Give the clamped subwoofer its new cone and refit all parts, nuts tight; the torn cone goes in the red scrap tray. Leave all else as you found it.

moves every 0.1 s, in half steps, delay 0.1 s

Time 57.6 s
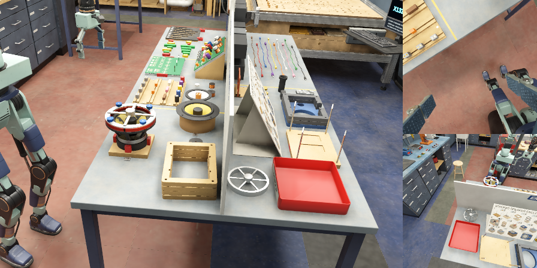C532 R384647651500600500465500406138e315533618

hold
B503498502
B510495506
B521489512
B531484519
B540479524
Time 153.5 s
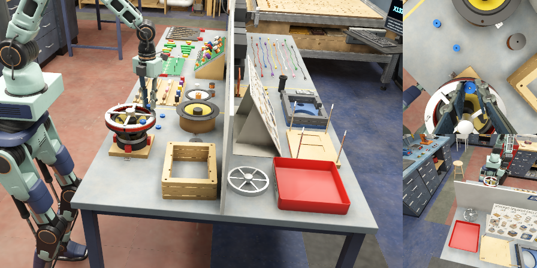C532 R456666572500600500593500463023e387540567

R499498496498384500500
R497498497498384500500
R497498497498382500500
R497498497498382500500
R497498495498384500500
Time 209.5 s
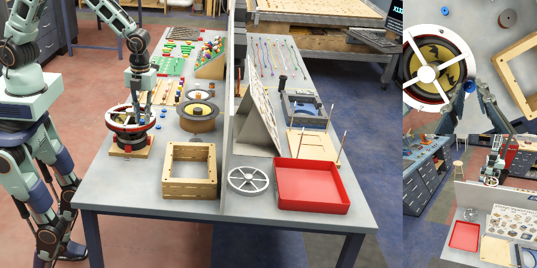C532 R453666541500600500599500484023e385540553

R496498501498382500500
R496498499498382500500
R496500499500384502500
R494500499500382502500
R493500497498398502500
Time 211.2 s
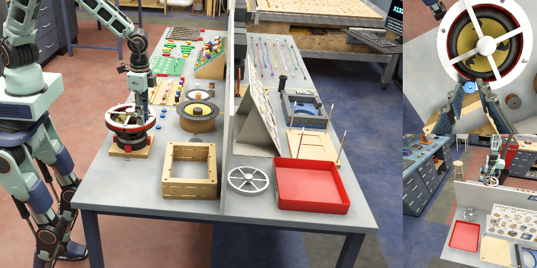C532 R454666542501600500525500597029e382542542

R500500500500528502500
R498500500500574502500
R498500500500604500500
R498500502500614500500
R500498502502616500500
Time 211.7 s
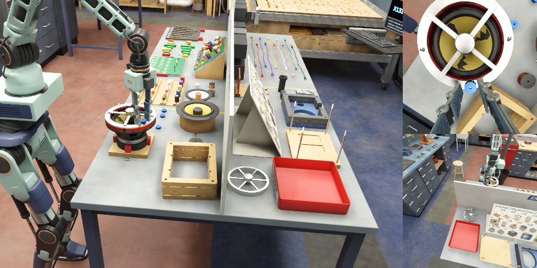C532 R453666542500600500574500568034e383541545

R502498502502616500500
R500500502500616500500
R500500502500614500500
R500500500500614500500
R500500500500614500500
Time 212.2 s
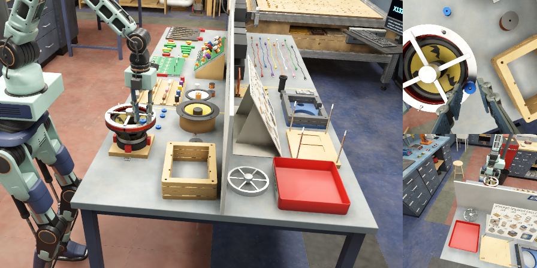C532 R453666542500600500594500465034e385540553

R502500500500614500500
R502500500502614500500
R500500500502590500500
R500500500500544500500
hold
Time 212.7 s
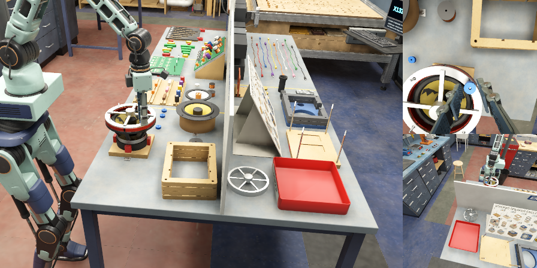C532 R453666542500600500528500404034e386540559

R500500500
hold
R500500500500500500486
R500500500
hold
hold
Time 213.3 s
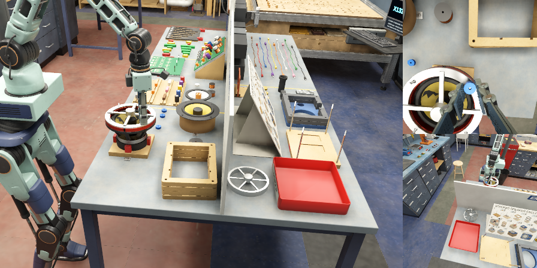C532 R453666542500600500526500403024e386540559

R498500500500474500500
R498500500500430500495
R498498500498398500500
R498498498498388500500
R498498498498388500500
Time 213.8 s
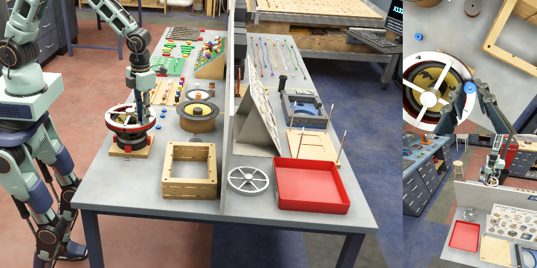C532 R453666542500600500574500432023e385540556

R497498497498390500500
R497498497500390500500
R497498497500388500500
R499498496498388500500
R499498496498388500500
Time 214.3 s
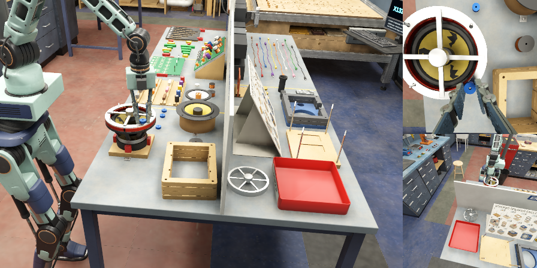C532 R453666542500600500598500520023e384540549

R499498496498390500500
R499498496498390500500
R500500498500414500500
R500500498500458500500
hold
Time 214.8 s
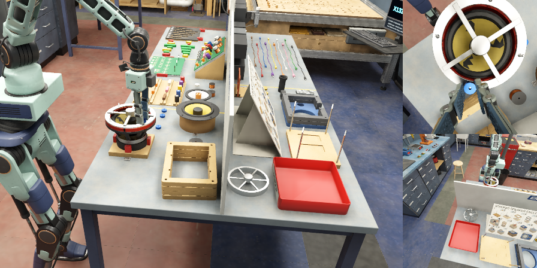C532 R453665542500600501534499594023e382541543

R500500498
hold
R500490498
R500470498
R500462510498512500500
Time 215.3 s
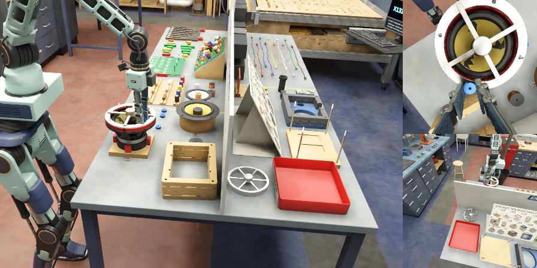C532 R453664542500600500533500594023e381541542

R504470530500536500500
R507486554500562500500
R511494571500582500500
R512496583502592500500
R513498589502598500500
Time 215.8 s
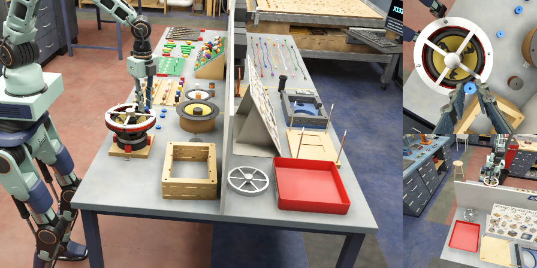C532 R455658555500600499575500566023e381538550

R513500589502602500500
R513500589502602500500
R515500589502600500500
R515500589502602500500
R513504587502602500500
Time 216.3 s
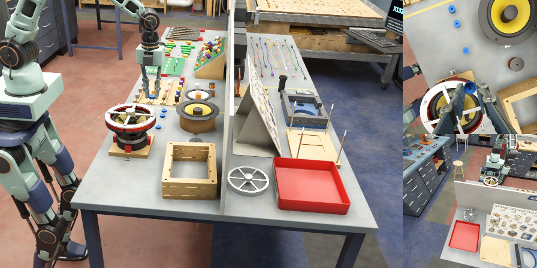C532 R459658579500600500597500477023e385539563

R512510585502600500500
R511526581502602500500
R512546573502602500500
R510562557502602500500
R507574541502602500500
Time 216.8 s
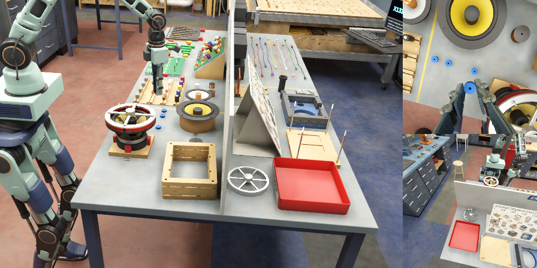C532 R462666601500600500537500407023e392543577

R504582530500602500500
R503586522500604500500
R503586514500600500500e530542555
R502584508502596498500e527544551
R503574503502574498500
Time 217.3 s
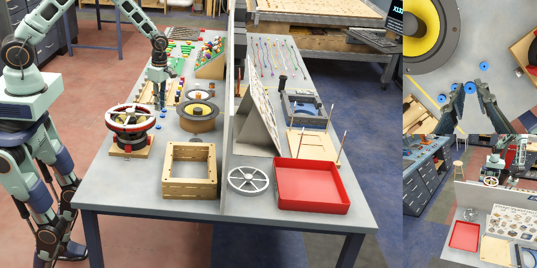C532 R463689607499600499446499416023e402554592

R500564500500542500500
R500550500500516500500
R500534500
R500518500
hold
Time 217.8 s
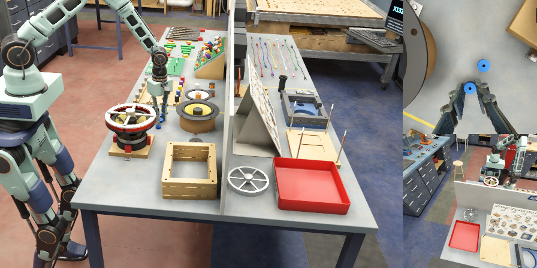C532 R463703607500600500424500435023e408563598

hold
R500500500500500500528
hold
hold
hold
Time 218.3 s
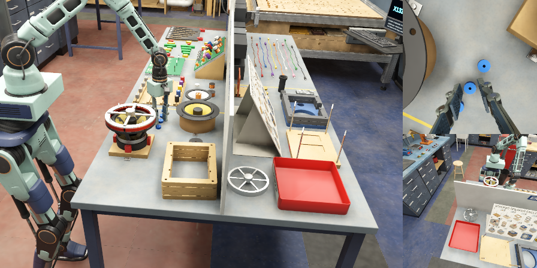C532 R463703607500600500424500435035e408563598

hold
hold
R500498500
R500482500
R498460498
R498428498
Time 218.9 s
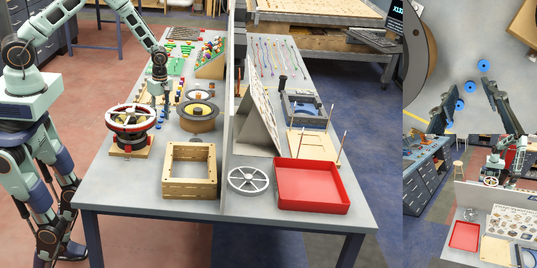C532 R463701607500600500424500435052e407562598

R497400495
R494380489
R488372480
R479376461
R473390442
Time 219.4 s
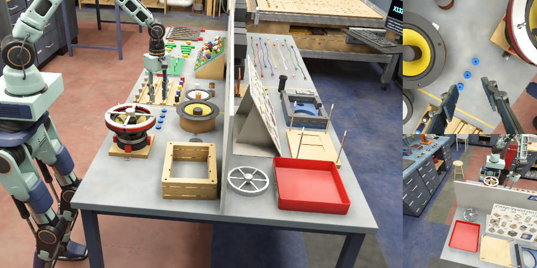C532 R461671604501600500424500435052e393547593

R462424418
R454456399
R447484387
R444496379
R445502387
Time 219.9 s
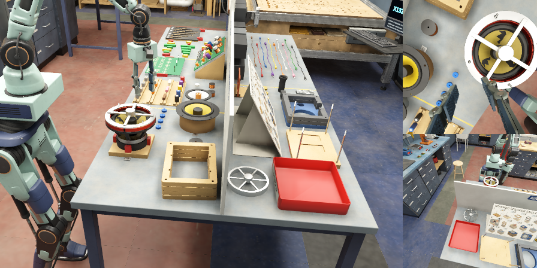C532 R449656578500600500424500435052e377535580

R452504402
R466506427
R480506453
R491504477498500500500
R496502493
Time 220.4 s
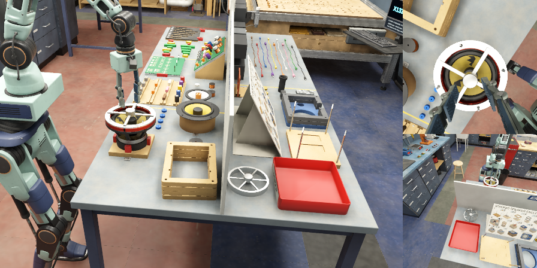C532 R439657558500600500424500435052e370532572

hold
hold
R502518502
R505536503
R507542503
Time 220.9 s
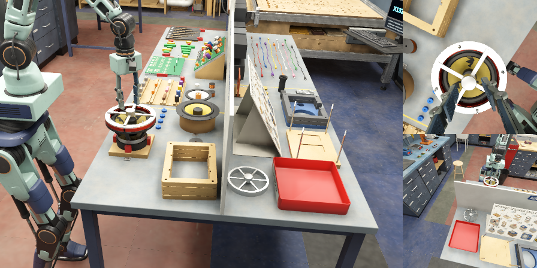C532 R439659558500600500424500435052e371532572

R504536501
R500522500
hold
hold
hold
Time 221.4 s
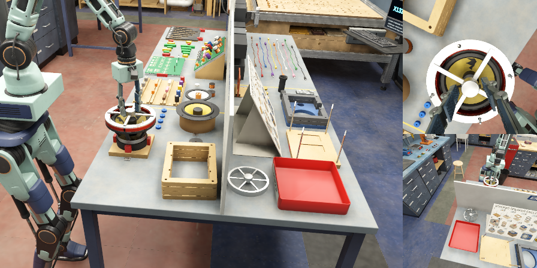C532 R440666558500600500424500435052e377534573

R500500500500500500476
hold
hold
hold
R502500500
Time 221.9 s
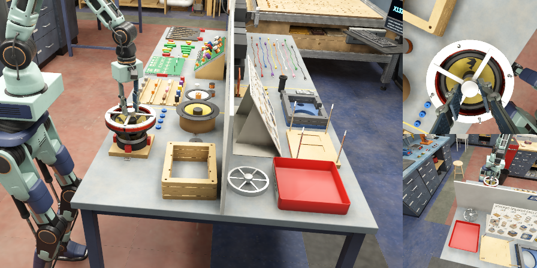C532 R440666558500600500424500435035e377534573

hold
R500498500
R500488500500500500490
R500476500
R500462500
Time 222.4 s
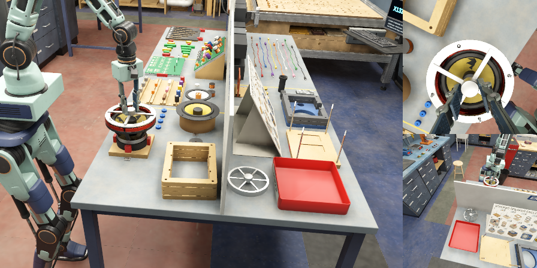C532 R440664558500600500424500435034e376534573

R499456496
R497464476
R495478450
R495488419
R494494397
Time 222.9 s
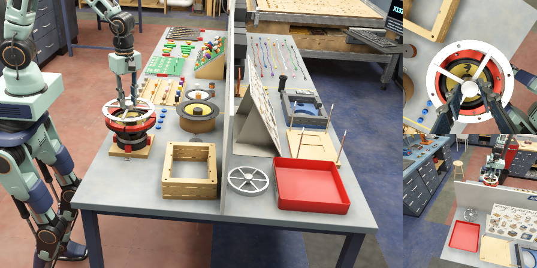C532 R439656553500600500424500435034e371532571

R491498383
R492498377
R491500381
R494500393
R495504417
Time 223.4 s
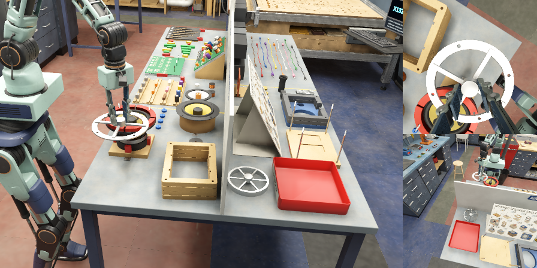C532 R437655519499600501424500435034e377535562

R496514442
R497540466498502498500
R500570480
R500598490
R501614494
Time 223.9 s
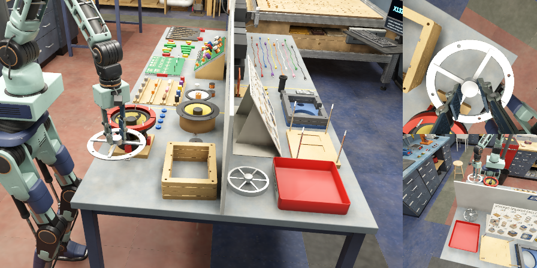C532 R436667506500600500424500435034e385540555

R501616496
R502612498
R500590500
R500566500
R500540502
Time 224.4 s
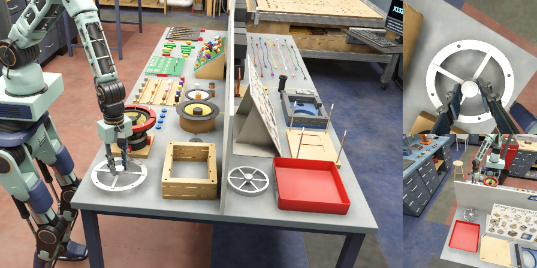C532 R436695506500600500424500435034e400553545

R500524500
R500510500
hold
hold
hold
R500500500500500500510
